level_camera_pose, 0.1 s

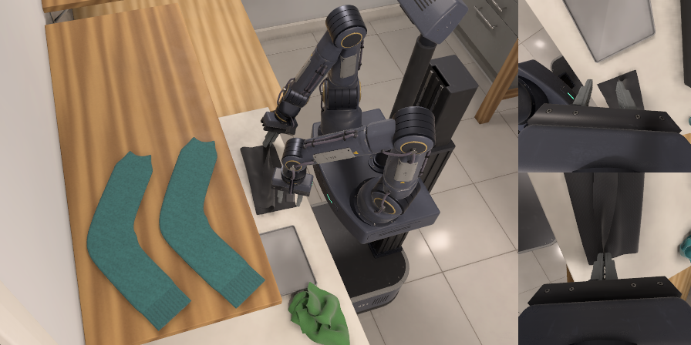R 73 1441 1130, -38 91 -17, -89 -41 -18, 2. L 132 1339 837, 0 100 -1, -97 0 23, 44. Base. Camera 1466, 3 82 57, 100 -3 0
R518860532462591483411459482002 L533835459500600499403500523044 B500500500

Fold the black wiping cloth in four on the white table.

R517859532466593484409463480000 L533834459499600498404500529044
